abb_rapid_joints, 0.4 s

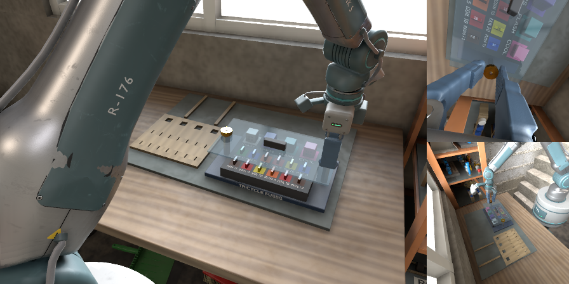R joints 22 35 99 4 40 61, 581 -213 97, 11 1 -99, 99 6 11, 26. Torso joints 144. Base. Camera -29 -254 559, 71 37 -60, 44 -89 -4
MoveAbsJ [22.4,35.2,99.0,4.5,40.0,60.9], vmax, fine, tool0;
g_MoveTo 26.2;
Set_torso [144.2];
Set_base [0.0,0.0,0.0];

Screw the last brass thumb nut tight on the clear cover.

MoveAbsJ [21.2,35.0,99.3,-3.9,39.8,118.6], vmax, fine, tool0;
g_MoveTo 0.2;
Set_base [0.0,-0.1,0.0];
